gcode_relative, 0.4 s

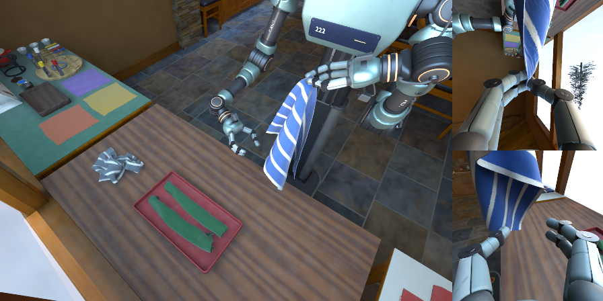R 468 -110 1019, 26 93 -25, 96 -26 1, 60, tips 0 -39 145, 12 38 147, -12 38 147. L 443 33 1381, 24 -88 -42, 97 26 1, 0, tips 0 3 143, 12 -2 144, -12 -5 145. Base. Camera 979 168 1724, -49 -38 -78, -61 79 0

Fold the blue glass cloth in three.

T1 G91 G1 X0.0 Y0.0 Z0.0 A0.0 B0.0 C0.0 S60.0
